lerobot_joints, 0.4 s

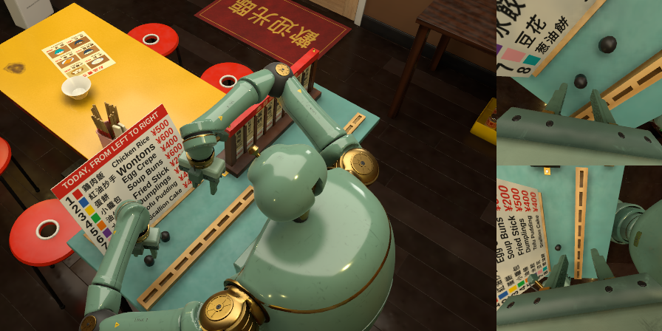R joints 117 17 -87 108 -109 113 -49, 384 -17 1083, 0 0 -100, -97 -25 0, 44. L joints 72 38 -74 104 108 -117 -135, 471 170 865, 0 2 -100, -83 -55 -1, 44. Torso joints 296. Base. Camera -140 457 2119, 37 -47 -80, -78 -63 1
{"right_j1.pos": 116.5, "right_j2.pos": 17.1, "right_j3.pos": -86.7, "right_j4.pos": 108.5, "right_j5.pos": -108.5, "right_j6.pos": 113.2, "right_j7.pos": -49.4, "right_grip.pos": 40, "left_j1.pos": 71.9, "left_j2.pos": 37.6, "left_j3.pos": -73.5, "left_j4.pos": 104.2, "left_j5.pos": 108.1, "left_j6.pos": -116.9, "left_j7.pos": -134.7, "left_grip.pos": 40, "t1.pos": 296.2, "forward.pos": 0.0, "left.pos": 0.0, "turn_left.pos": 0.0}

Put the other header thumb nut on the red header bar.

{"right_j1.pos": 116.5, "right_j2.pos": 17.2, "right_j3.pos": -86.8, "right_j4.pos": 108.6, "right_j5.pos": -108.6, "right_j6.pos": 113.1, "right_j7.pos": -49.4, "right_grip.pos": 40, "left_j1.pos": 68.9, "left_j2.pos": 37.1, "left_j3.pos": -72.8, "left_j4.pos": 103.5, "left_j5.pos": 104.2, "left_j6.pos": -114.9, "left_j7.pos": -139.4, "left_grip.pos": 40, "t1.pos": 296.2, "forward.pos": 0.0, "left.pos": 0.0, "turn_left.pos": 0.0}
